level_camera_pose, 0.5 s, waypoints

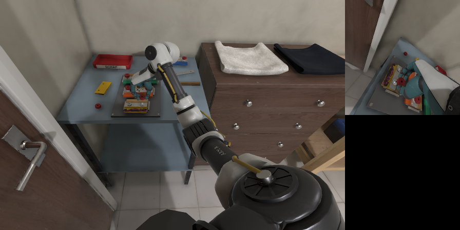R -112 474 544, 0 100 0, -100 0 3, 18, tips 14 31 124, 24 64 125, 6 64 125, -10 42 56, -22 42 51. Base. Head -39 44. Camera 556, 3 73 68, 100 -4 0
R472619386500600500400500503018t500500500i500500500m500500500r500500500l500500500 B500500500 E500500

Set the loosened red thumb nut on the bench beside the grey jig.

R486616398501600500429501570003t501517495i499492497m500493498l501499501 E501500
